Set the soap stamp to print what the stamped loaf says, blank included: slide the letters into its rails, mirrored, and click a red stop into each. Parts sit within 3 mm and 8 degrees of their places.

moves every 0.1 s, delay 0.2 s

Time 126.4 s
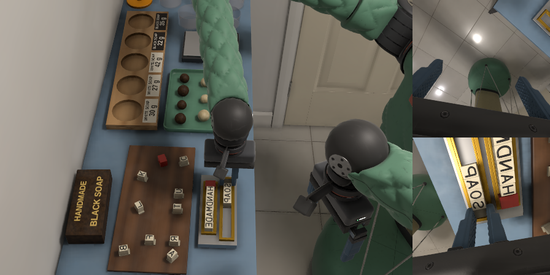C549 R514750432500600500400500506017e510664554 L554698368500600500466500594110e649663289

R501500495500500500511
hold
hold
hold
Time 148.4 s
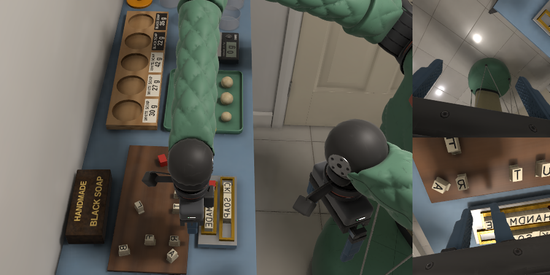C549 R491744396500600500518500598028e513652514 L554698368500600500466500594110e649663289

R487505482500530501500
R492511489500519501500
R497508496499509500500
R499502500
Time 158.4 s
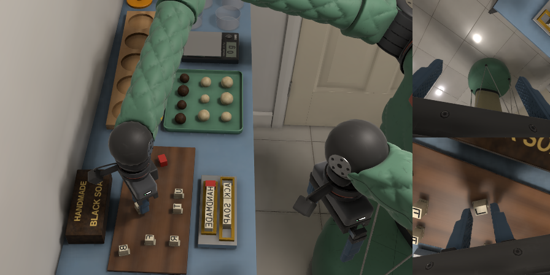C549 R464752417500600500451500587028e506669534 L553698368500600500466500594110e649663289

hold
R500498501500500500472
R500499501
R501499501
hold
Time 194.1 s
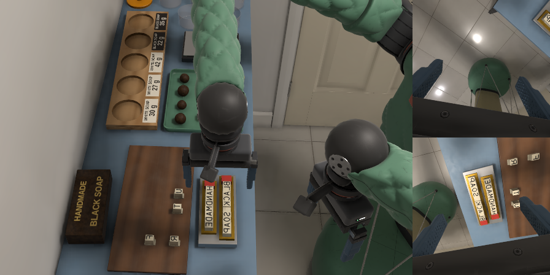C549 R507711403500600501400500504110e513650529 L554698368500600500466500594110e649663289

hold
hold
hold
hold
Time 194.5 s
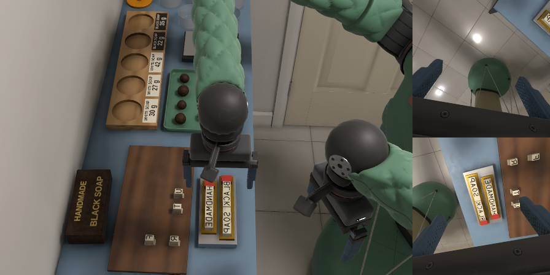C549 R507711403500600501400500504110e513650529 L554698368500600500466500594110e649663289

done
